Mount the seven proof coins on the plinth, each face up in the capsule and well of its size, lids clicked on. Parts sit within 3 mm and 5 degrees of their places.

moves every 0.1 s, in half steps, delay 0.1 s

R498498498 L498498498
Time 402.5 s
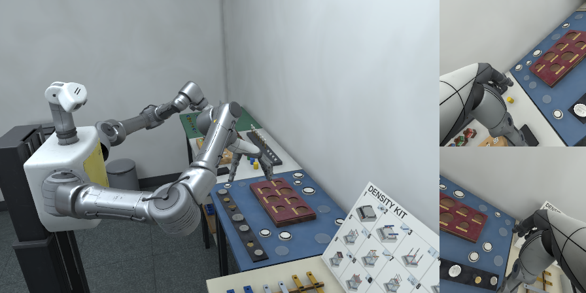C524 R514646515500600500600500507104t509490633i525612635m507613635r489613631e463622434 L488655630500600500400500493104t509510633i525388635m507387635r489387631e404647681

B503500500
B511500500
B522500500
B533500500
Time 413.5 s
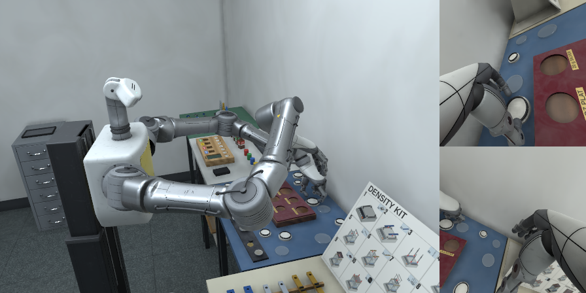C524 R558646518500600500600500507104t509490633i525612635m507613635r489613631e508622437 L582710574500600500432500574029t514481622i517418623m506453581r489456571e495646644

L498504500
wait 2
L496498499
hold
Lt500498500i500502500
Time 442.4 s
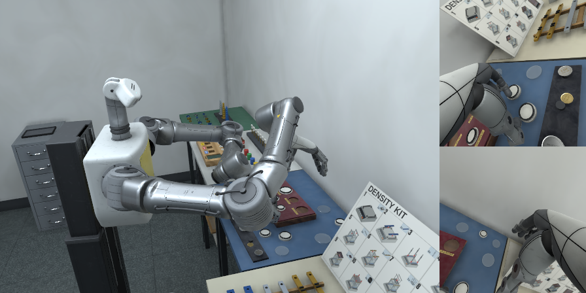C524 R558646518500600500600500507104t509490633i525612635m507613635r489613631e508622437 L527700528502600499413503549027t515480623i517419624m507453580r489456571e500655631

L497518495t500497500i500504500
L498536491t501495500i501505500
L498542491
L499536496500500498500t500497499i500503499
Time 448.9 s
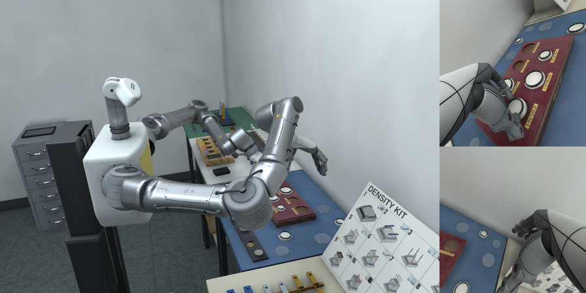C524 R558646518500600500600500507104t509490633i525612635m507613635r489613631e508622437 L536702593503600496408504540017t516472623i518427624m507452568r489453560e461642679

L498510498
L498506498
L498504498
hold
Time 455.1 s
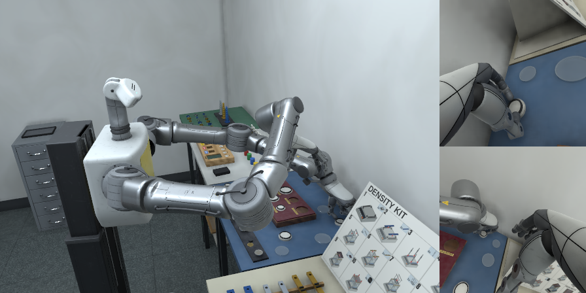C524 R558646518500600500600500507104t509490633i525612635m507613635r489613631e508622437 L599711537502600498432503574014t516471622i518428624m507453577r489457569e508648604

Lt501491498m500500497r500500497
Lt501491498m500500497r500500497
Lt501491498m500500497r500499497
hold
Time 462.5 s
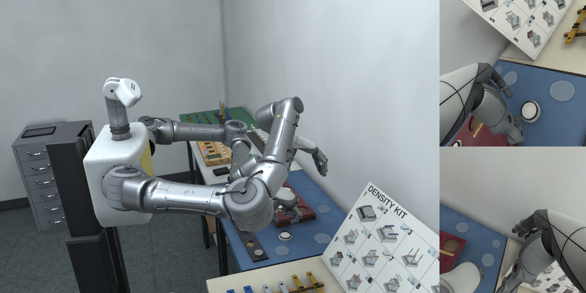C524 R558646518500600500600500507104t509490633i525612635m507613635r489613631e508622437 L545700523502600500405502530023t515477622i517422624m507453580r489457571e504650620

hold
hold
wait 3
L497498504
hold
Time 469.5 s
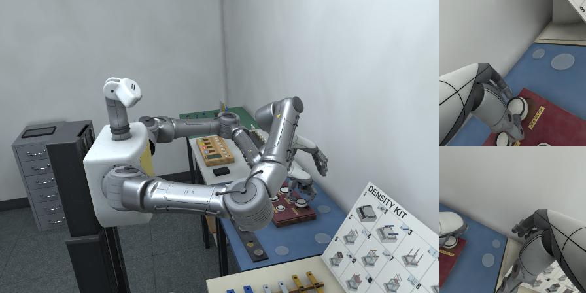C524 R558646518500600500600500507104t509490633i525612635m507613635r489613631e508622437 L566698554502600498402502520019t516475623i517426624m507453571r489455563e497647640

L501518484502500502500
L503522486
L499520494
L498516498
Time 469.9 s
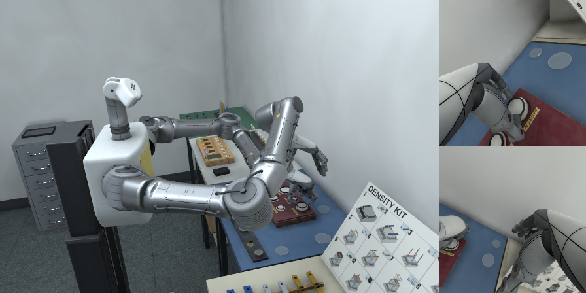C524 R558646518500600500600500507104t509490633i525612635m507613635r489613631e508622437 L566702552501600499402501520019t516475623i517426624m507453571r489455563e498648637

L498510500
L498506502
L498504502
hold
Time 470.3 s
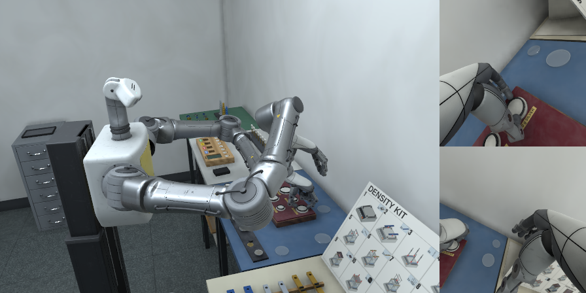C524 R558646518500600500600500507104t509490633i525612635m507613635r489613631e508622437 L566705552501600499402501520019t516475623i517426624m507453571r489455563e498650637

hold
L498498502t500498499i500502499
L498496502t500500501i500500501
L498490500t500501500i500499500
L498484500
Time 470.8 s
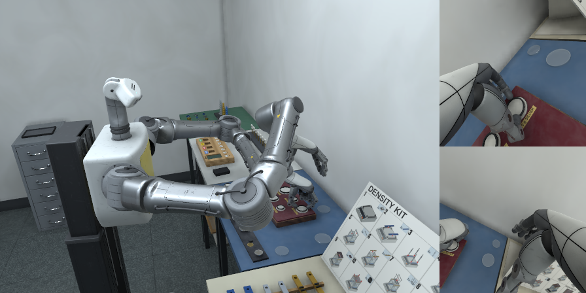C524 R558646518500600500600500507104t509490633i525612635m507613635r489613631e508622437 L566705552501600499402501520019t515475623i517426624m507453571r489455563e498650637

L498474500t500503499i500496499m500500502r500501502
L498468502m500500505r500501505
L498464500m500500506r500501506
L498468500m500500506r500501505
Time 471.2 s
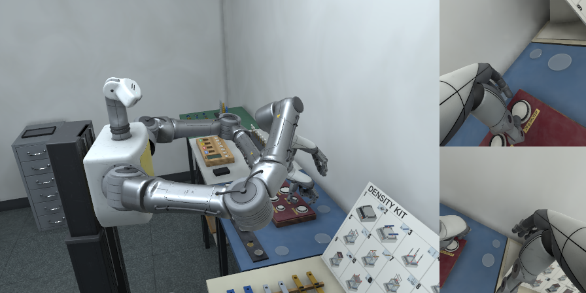C524 R558646518500600500600500507104t509490633i525612635m507613635r489613631e508622437 L566700552501600499402501520024t515477622i517422623m507453575r489456566e498648637

L498480500r500501503
Lr500500502
Lm500500501
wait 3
Re502498500 Le503492496
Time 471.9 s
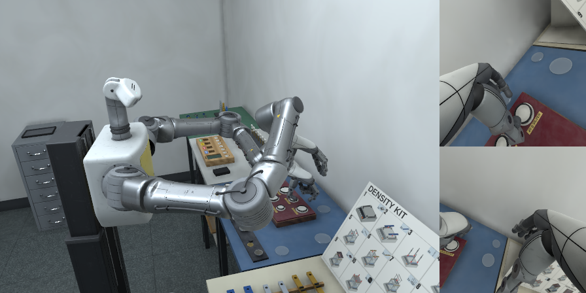C524 R558646518500600500600500507104t509490633i525612635m507613635r489613631e508622437 L566696552501600499402501520024t515478622i517422623m507453580r489456571e499646637

R498500502e500494500 Le501490496
Re500492498 L498498502e499490496
Re500492498 Le499494496
Re500490498 Le499490494
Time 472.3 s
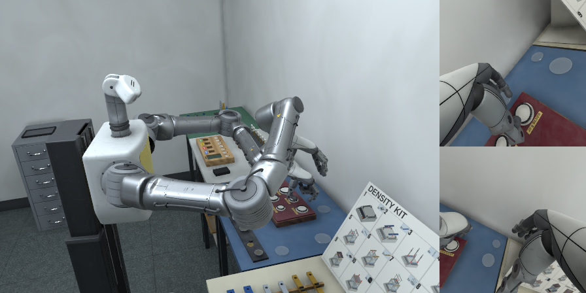C524 R558646518500600500600500507104t509490633i525612635m507613635r489613631e508621436 L566696552501600499402501520024t515478622i517422623m507453580r489456571e499644637

Re501490496 Le499490494
Re501486496 L498498500e497486493
R496500499e499484496 Le497488493
Re498484498 Le497488493
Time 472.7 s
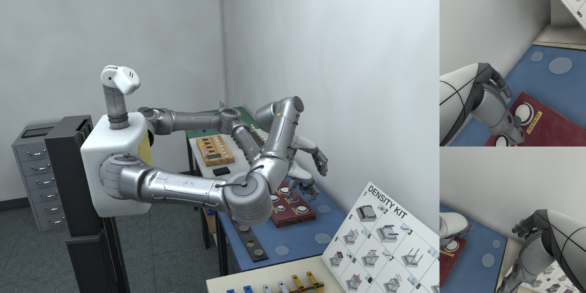C524 R558647518500600500600500507104t509490633i525612635m507613635r489613631e507618435 L566697552501600499402501520024t515478622i517422623m507453580r489456571e498641637

Re500486498 Le497490493
Re500486500 Le497488493
Re500488500 Le498488491
Re500486500 Le496488491
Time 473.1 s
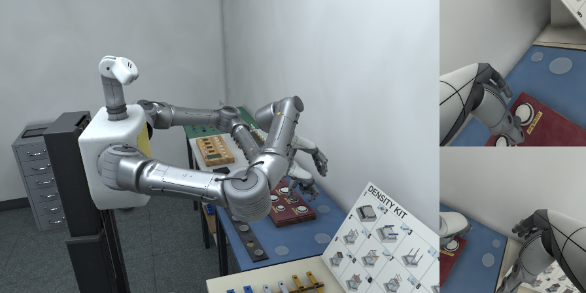C524 R558647518500600500600500507104t509490633i525612635m507613635r489613631e507614434 L566697552501600499402501520024t515478622i517422623m507453580r489456571e497638636

Re500484500 Le496486491
R498498502e498484500 Le496484491
Re498484500 Le496484491
Re498486500 L498498500e496486491
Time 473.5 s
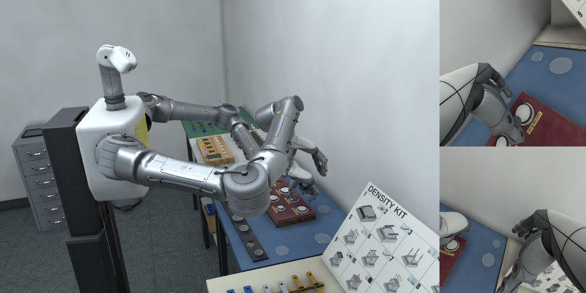C524 R558647518500600500600500507104t509490633i525612635m507613635r489613631e507610434 L566697552501600499402501520024t515478622i517422623m507453580r489456571e496635635

R498496502e500490502 Le498490491
Re500492500 L498496502
hold
hold
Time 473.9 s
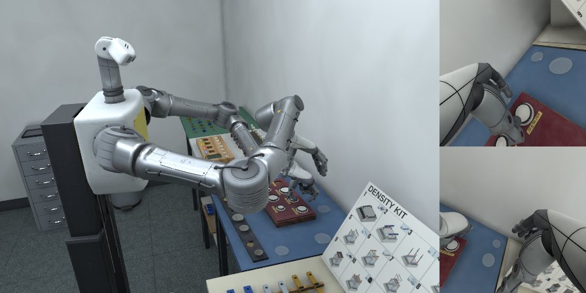C524 R558647518500600500600500507104t509490633i525612635m507613635r489613631e506607433 L566697552501600499402501520024t515478622i517422623m507453580r489456571e495632634

hold
hold
hold
L486496511t500498500i500502500
L470496527500502500500t501495500i500505500
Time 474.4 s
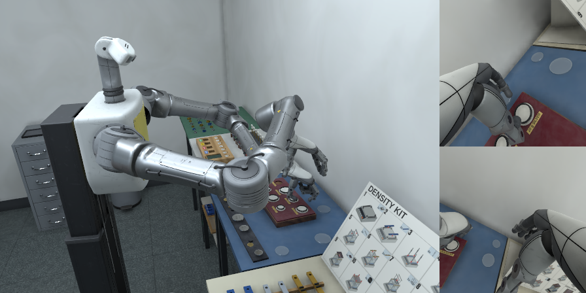C524 R558646518500600500600500507104t509490633i525612635m507613635r489613631e506607433 L566696552501600499402501520024t515478622i517422623m507453580r489456571e495632634

L445494550500504500500
L428490567500506498500t501496500i501505500
L418492576500508498500t501496500
L415494577500508500500t500499500e440484586
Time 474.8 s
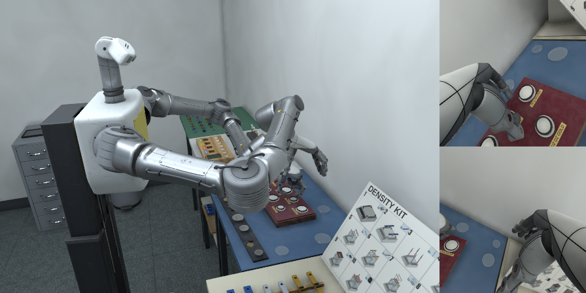C524 R558646518500600500600500507104t509490633i525612635m507613635r489613631e506607433 L555695563502600499403503523016t516473622i518427623m507453580r489456571e489632645

L414496577500508502500t500496499i500505498m500500498r500500498e437478583
L415498577500506500500t500498500i499501500m500500501r500500501e431480580
L414502577500506500500i500501500m500500501r500501500
L413504579500506500500t500501501i500499501r500500501
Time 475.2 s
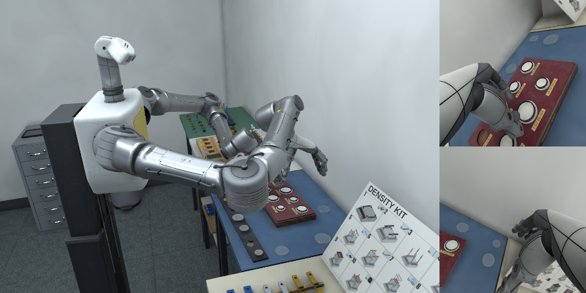C524 R558647518500600500600500507104t509490633i525612635m507613635r489613631e506607433 L538695578503600498404504528011t516469622i518430623m507453579r489456571e475629663

L415506577500508502500t500500501
L415508577500508502500
L415508577500508500500
L415510577500506500500e406460553
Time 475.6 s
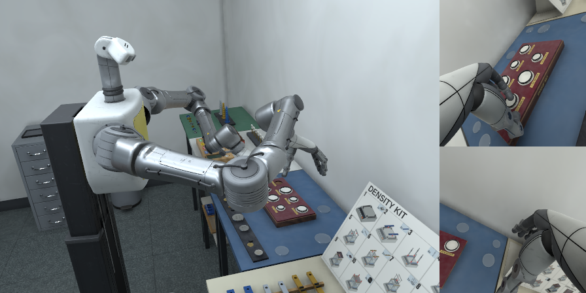C524 R558646518500600500600500507104t509490633i525612635m507613635r489613631e506607433 L521696594504600498406504533012t516469623i518429623m507453580r489456571e457625678

L416512575500506500500e407452547
L416512573500506500500
L421514568502506500500
L431512560500506500500
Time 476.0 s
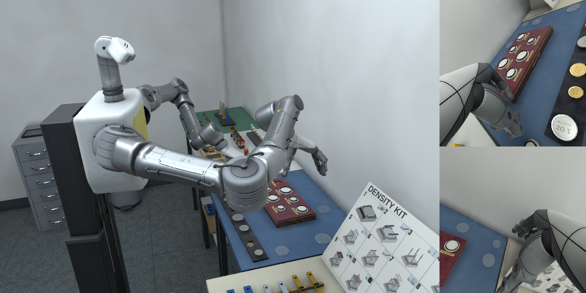C524 R558646518500600500600500507104t509490633i525612635m507613635r489613631e506607433 L504698610505600498407505537012t516469623i518429623m507453580r489456571e436616688

L450508545
L468506530500504500500
L481504515
L488500508
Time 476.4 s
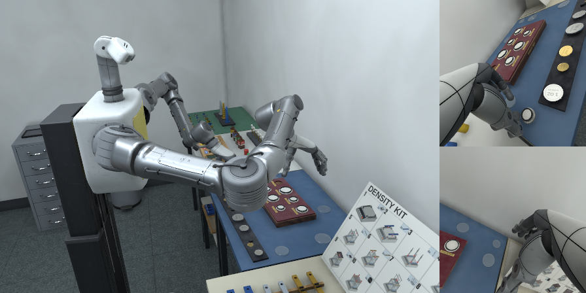C524 R558646518500600500600500507104t509490633i525612635m507613635r489613631e506607433 L495700618505600498408505540012t516469623i518429623m507453580r489456571e423609691

hold
hold
L498498498
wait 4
L499498496
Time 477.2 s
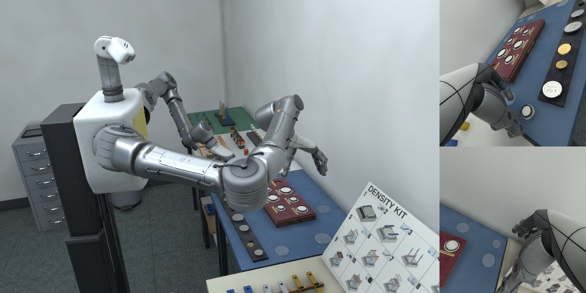C524 R558646518500600500600500507104t509490633i525612635m507613635r489613631e506607433 L494700619505600498408505540012t516469623i518429623m507453580r489456571e422608691

hold
hold
hold
L497516493
L498534489
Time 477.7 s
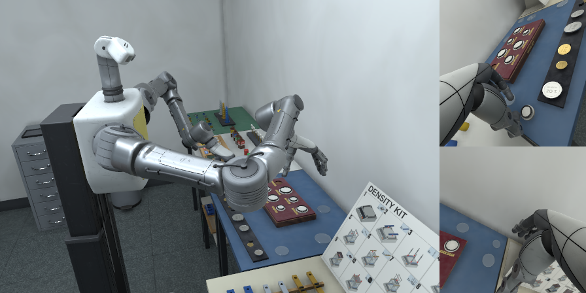C524 R558646518500600500600500507104t509490633i525612635m507613635r489613631e506607433 L494700619505600498408505540012t516469623i518429623m507453580r489456571e422609691

L500542492
L501538496
L499528496
L499518496
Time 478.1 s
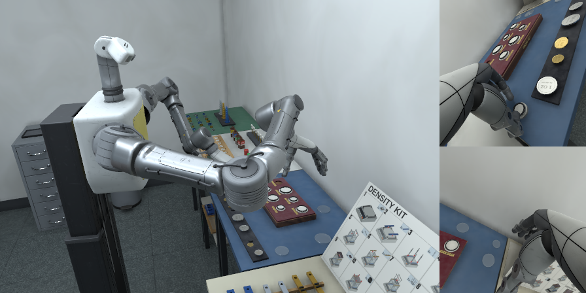C524 R558646518500600500600500507104t509490633i525612635m507613635r489613631e506607433 L494708618504600498408505540012t516469623i518429623m507453580r489456571e423616691

L498510500
L498506500
hold
hold
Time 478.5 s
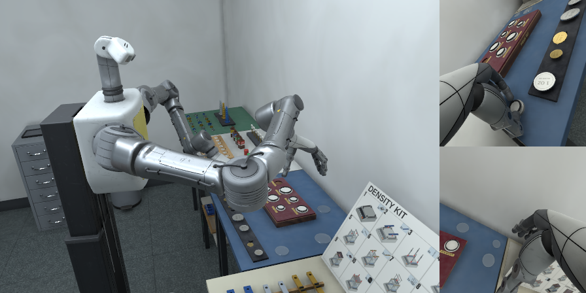C524 R558646518500600500600500507104t509490633i525612635m507613635r489613631e506607433 L494711617505600498408505540012t516469623i518429623m507453580r489456571e423619690

L498498498
hold
Lt501497499i500501500
Lt501494499i500505500
L496498497t501495500
Lt500500501i500501500
Lt500497499i501503498m500500499
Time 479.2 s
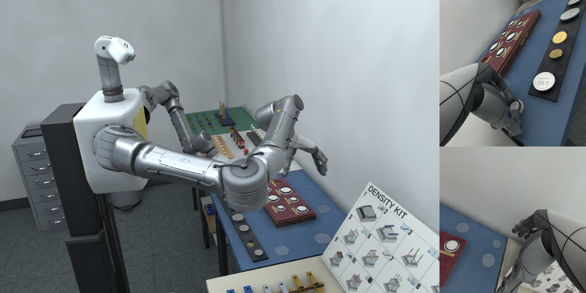C524 R558646518500600500600500507104t509490633i525612635m507613635r489613631e506607433 L494711617505600498408505540009t517467622i518431624m507453580r489456571e423619690

Lt500494498i501506497m500500497r500500497
Lt500492497i501508496m500500496
L498498498t500492497i501508497r500500497
Lt501491497i502509497m500500497r500500497
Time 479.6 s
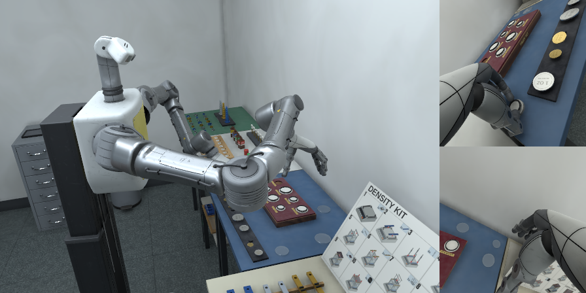C524 R558646518500600500600500507104t509490633i525612635m507613635r489613631e506607433 L494711617505600498408505540009t517467622i518431624m507453577r489456569e423619690

Lt501491498m500500497r500500497
Lt501492497m500500497r500500497
Lt501492497m500500497r500499497
hold
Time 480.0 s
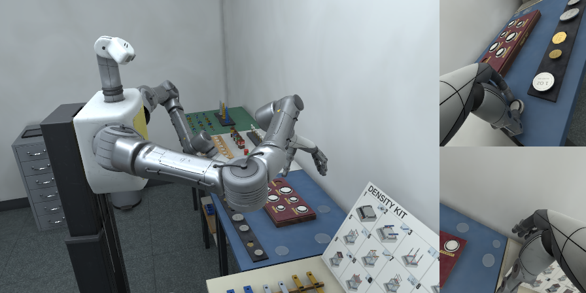C524 R558646518500600500600500507104t509490633i525612635m507613635r489613631e506607433 L494711617505600498408505540008t517466623i519431624m507453574r489456565e423619690

Lt501492497i501509496m500500497r500499497
L498496498
Lt501492497m500500497r500499498
L498494500
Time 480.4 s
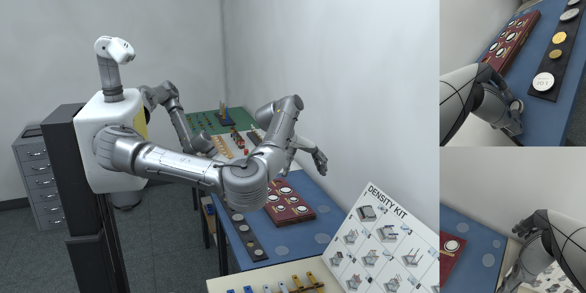C524 R558646518500600500600500507104t509490633i525612635m507613635r489613631e506607433 L494711617505600498408505540009t517467622i518431624m507453570r489455562e423619690

L498492500t501491498m500499498r500499499
L498488498
L498484498
L498480500
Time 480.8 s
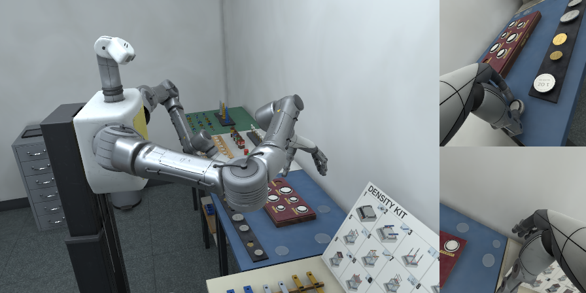C524 R558646518500600500600500507104t509490633i525612635m507613635r489613631e506607433 L494710617505600498408505540009t517467623i518431624m507452568r489454561e423618690

L498474500
L505466497
L517458495500498500500
L540454494500494500500e535474497
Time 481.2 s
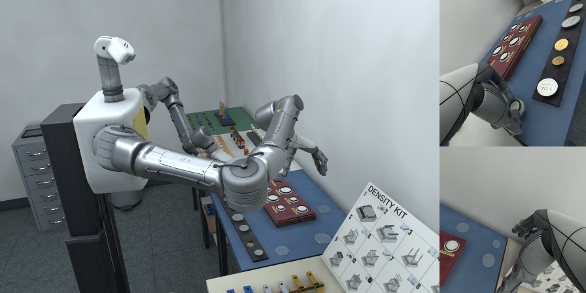C524 R558646518500600500600500507104t509490633i525612635m507613635r489613631e506607433 L494705617505600498408505540009t517467623i518431624m507452568r489454561e423614691

L565456490500492500500
L588466487500490500500
L601478483500490500500
L607488482500490500500
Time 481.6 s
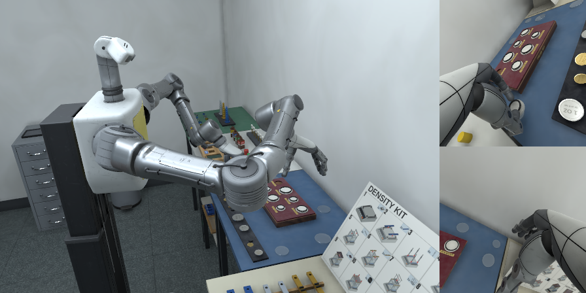C524 R558646518500600500600500507104t509490633i525612635m507613635r489613631e506607433 L507697616504600498406505535009t517467623i518431624m507452568r489454561e432611690

L607496482500488500500
R496498497 L607502482500488498500e582522467
L605504484500488498500e581524461
L599506485500490498500e573522461
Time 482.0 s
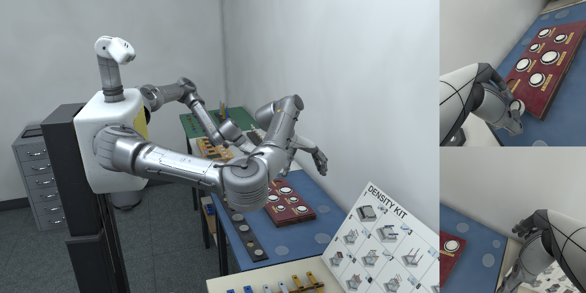C524 R558646518500600500600500507104t509490633i525612635m507613635r489613631e506607433 L529697613503600497404504528009t517467623i518431624m507452568r489454561e448616684

L584508486500490498500
L561506490500492498500
L538502493
L519502498500498498500
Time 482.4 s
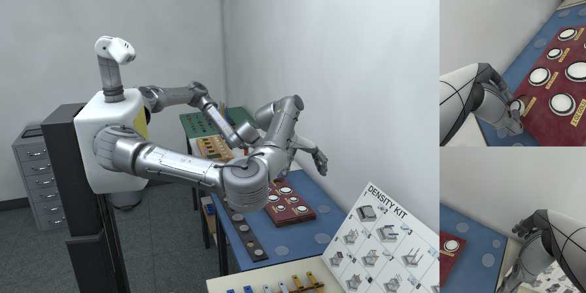C524 R558646518500600500600500507104t509490633i525612635m507613635r489613631e506607433 L547698610504600497402504521009t517466623i518431624m507452568r489454561e461619677

L511500498500498498500
hold
hold
hold
